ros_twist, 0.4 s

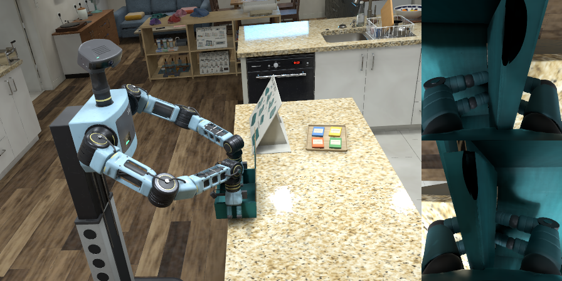R 521 -125 911, 1 -14 -99, -1 99 -14, 2, tips 19 -9 107, 19 10 106, -19 9 106, -19 -9 107. L 525 120 910, 1 10 -99, 0 99 10, 4, tips 19 10 108, 19 -10 105, -19 -10 106, -19 10 107. Base. Camera 631 -1441 1969, -12 88 -46, 99 8 -10

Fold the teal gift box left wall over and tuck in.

right_twist: {linear: {x: 0.000, y: 0.008, z: 0.030}, angular: {x: 0.26, y: 0.00, z: -0.03}}
right_gripper: {position: 0.000}
right_thumb: {thumb_x: 0.000, thumb_y: 0.000, thumb_z: 0.000}
right_index: {index_x: 0.000, index_y: 0.000, index_z: 0.000}
right_middle: {middle_x: 0.000, middle_y: 0.000, middle_z: 0.000}
right_ring: {ring_x: 0.000, ring_y: 0.000, ring_z: 0.000}
left_twist: {linear: {x: 0.002, y: -0.004, z: 0.035}, angular: {x: -0.18, y: -0.01, z: 0.00}}
left_gripper: {position: 0.000}
left_thumb: {thumb_x: 0.000, thumb_y: -0.018, thumb_z: -0.019}
left_index: {index_x: 0.000, index_y: 0.029, index_z: -0.028}
left_middle: {middle_x: 0.000, middle_y: 0.026, middle_z: -0.028}
left_ring: {ring_x: 0.000, ring_y: -0.026, ring_z: -0.031}
cmd_vel: {linear: {x: 0.000, y: 0.000}, angular: {z: 0.000}}
